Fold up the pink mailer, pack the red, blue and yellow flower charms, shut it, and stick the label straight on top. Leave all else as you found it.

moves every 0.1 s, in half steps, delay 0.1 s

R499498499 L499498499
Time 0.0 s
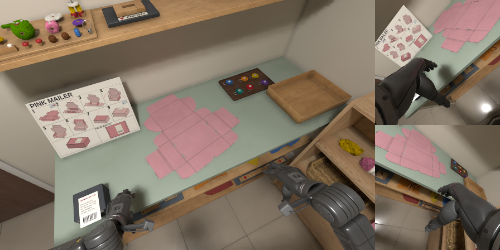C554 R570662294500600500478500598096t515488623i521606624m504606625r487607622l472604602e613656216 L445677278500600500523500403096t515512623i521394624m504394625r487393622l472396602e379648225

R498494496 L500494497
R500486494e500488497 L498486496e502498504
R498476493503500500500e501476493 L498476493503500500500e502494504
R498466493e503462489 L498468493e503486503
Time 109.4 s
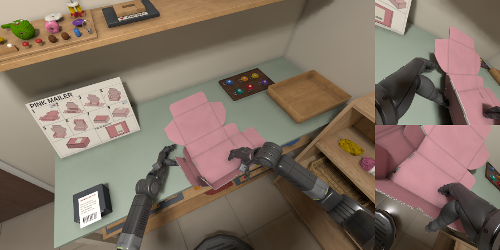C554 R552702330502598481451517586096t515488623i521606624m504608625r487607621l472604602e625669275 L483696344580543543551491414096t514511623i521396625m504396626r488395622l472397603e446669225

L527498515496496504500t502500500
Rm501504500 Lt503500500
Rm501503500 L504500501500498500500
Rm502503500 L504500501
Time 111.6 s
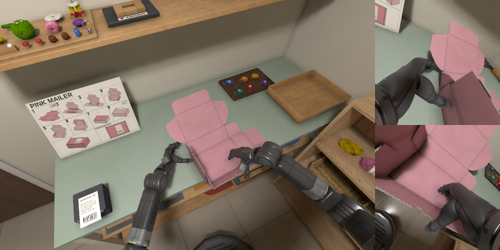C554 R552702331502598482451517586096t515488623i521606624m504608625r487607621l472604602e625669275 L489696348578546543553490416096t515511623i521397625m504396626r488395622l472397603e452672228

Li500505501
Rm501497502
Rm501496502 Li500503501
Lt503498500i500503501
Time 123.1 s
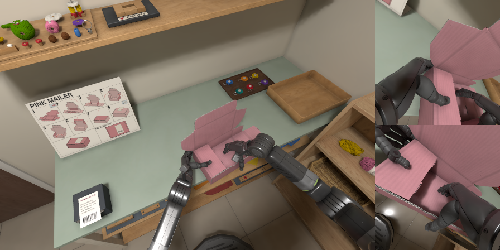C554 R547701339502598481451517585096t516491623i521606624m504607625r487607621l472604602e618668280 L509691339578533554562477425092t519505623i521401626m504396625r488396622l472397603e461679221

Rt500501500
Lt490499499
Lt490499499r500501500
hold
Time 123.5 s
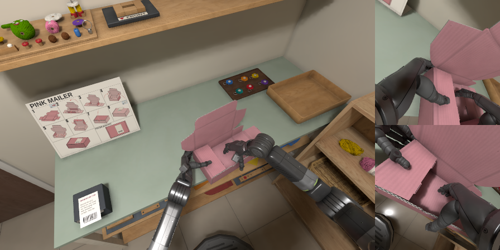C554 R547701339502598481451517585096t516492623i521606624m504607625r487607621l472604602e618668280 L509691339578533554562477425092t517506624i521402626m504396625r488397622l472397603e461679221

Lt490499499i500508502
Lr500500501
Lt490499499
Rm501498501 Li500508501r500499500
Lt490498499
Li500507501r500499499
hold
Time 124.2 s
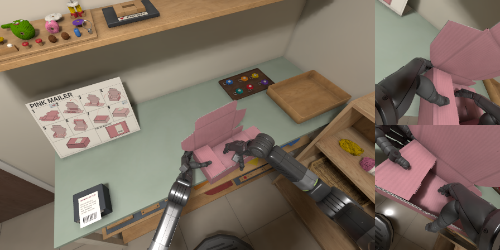C554 R547701339502598481451517585096t515491623i521606624m504607625r487607621l472604602e618668280 L509691339578532554562477425091t516506623i521404626m504396625r487396622l472397603e461679221

Lt490499499i500507502r500499500
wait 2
Li500508501
Lt489498500
Li500506501
hold
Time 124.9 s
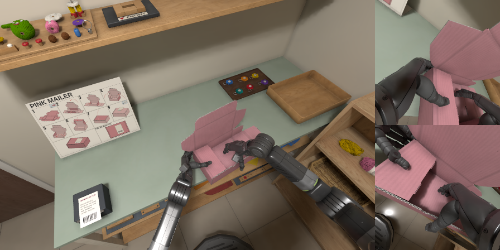C554 R547701339502598481451517585096t515491623i521606624m504607625r487607621l472604602e618668280 L509691339578532554562477425092t516506623i521404626m504396625r487395622l472397603e461679221

Rm500497501 Li500506501
Lt490498499i500506501
hold
Lt490499499i500506502
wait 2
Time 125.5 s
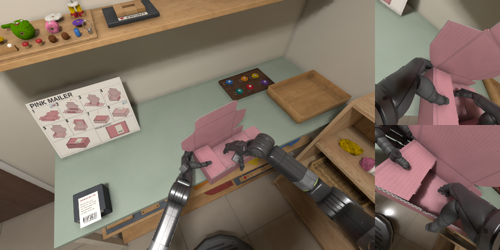C554 R547701339502598481451517585096t515491623i521606624m504607625r487607621l472604602e618668280 L509691339578532554562477425092t515506624i521402626m504396625r487395622l472397603e461679221

Li501509501
Li501507501
Li501506501
Li500504500
Li500503500
Li500502500
Li500501500
Li501500500
Li501499500
R500506497t500509504i500492502m500495501r500497500l500498501 Li501499499
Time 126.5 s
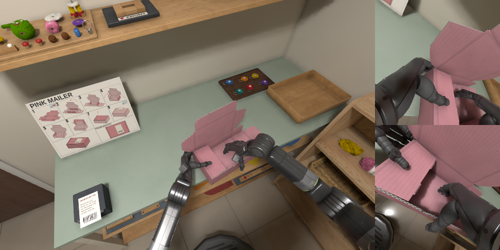C554 R547701339501598481451517585096t515491623i521606624m504607625r487607621l472604602e619668280 L508691339578532554562477425095t515508623i521401626m504396625r487395622l472397603e461679221

R503490494t500507502i500487501m500491500r500491500l500494503 L506508500t491497499i500499499
R504470490t500506502i500485501m500487500r500487500l500492504 L502508504
R503444494499498501500t501502501i500488500m500489500r500488500 Li500499500
R501430499502494504500t500498500i500495500m500488500r500488500l501495502 Lt492497500
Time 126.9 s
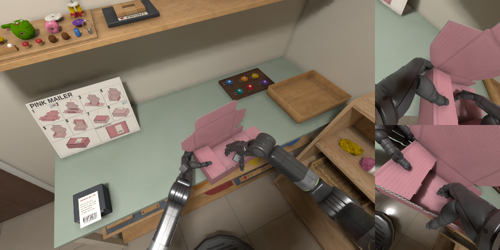C554 R548698337502598480451519585083t515496625i521591625m504596625r488595621l472597606e619667281 L509691340578532554562477425095t513508623i521400626m504396625r487395622l472397603e461679221

R501434499507486510500i500495500m500490500r500495500l501492503 Li501497499
R500448497512478517500t500516502i500493500m500498500r500495500l500492502 Lt492496500i500498499
R500460494513474521500t500501500i500498500m500499500 Lt494496500
R498464493516472524500t500503499m500498500 Li500498499
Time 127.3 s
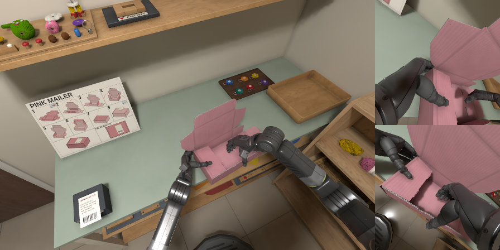C554 R547686337495599486440509580068t515501626i521583625m504587625r488587621l472588609e624665282 L509691340578532553561477425096t513509623i521397625m504396625r487395622l472397603e461679222

R498466493516472524500t500504498i500502500r500499500
R496470493516472524500 Lt495497500i500497499
R493474493515472522500t500505500i500498500m500499500
R491480492515470522500t501517500i500490499m500495499 Lt495497500
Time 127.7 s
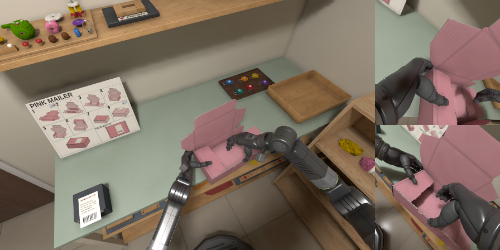C554 R546680336484598494427492568064t515505624i521584625m504584625r488585621l472587609e628665279 L509691340578533553561477424096t513508623i521397625m504396625r487395622l472397603e460679222

R490484490515470522500t500502500i500501500m499500500 Lt496497500
R490488490516472524500t500500499i500503500m500501500 Lt496498500
R487492490516472524500
R481498491516472524500t500498500i500502500m500501500 Lt496498500
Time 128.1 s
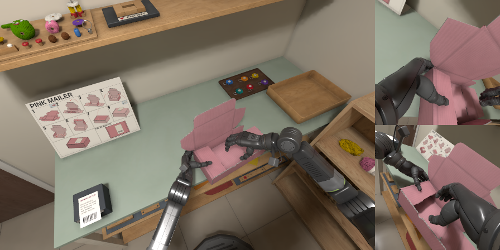C554 R544677335469595499417473550057t515511624i521583625m504583625r488585621l472587609e632665276 L509691340578533553561477424096t514508623i521395625m504396625r487395622l472397603e460679222

R464500494516472524500
R448502500515474522500
R431502503515472522500 Lt496498500
R422504504516472524500
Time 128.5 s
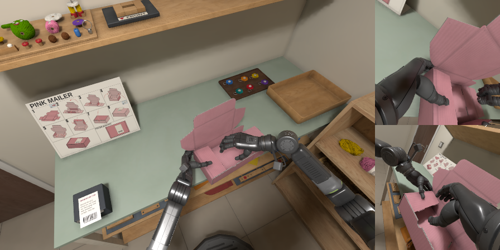C554 R537676334454589502415455529060t515509624i521584625m504584625r488585621l472587609e630668274 L509691340578533553561477424096t515508623i521395625m504396625r487395622l472397603e460679222

R428504503516472524500 Lt497498500
R436504500515474522500 Li501500500
R456512497513478518500 Li500501500
R473524494509486511500
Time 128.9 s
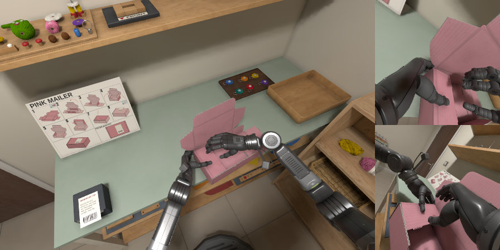C554 R522677335440580501420440507060t515509624i521584625m504584625r488585621l472587609e617671277 L509691340578533553561477424096t515508623i521395625m504396625r487395622l472397603e460679222

R486532495504494504500 Lt497498500
R490534493
R493532493501500496500 Li500498499
R491528492500500494500
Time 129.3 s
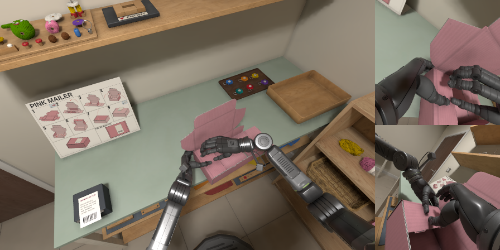C554 R517683334436577500423436500060t515509624i521584625m504584625r488585621l472587609e612673276 L509692340578533553561477424096t515508623i521398625m504396625r487395622l472397603e460679221

R493516496 Li499497499
hold
R499500499501500499500t501498500 Li499496499
hold
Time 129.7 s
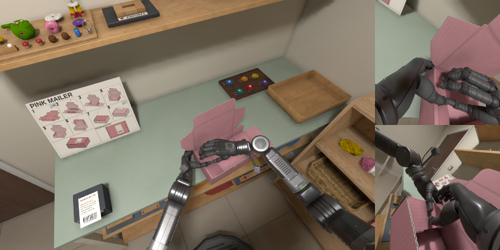C554 R516687333438579500421438500059t515510624i521584625m504584625r488585621l472587609e611673276 L509692340578533553561478424095t514506623i521396625m504396625r487395622l472397603e461679221

hold
Li500501500
Li500502501
Rt501497500
hold
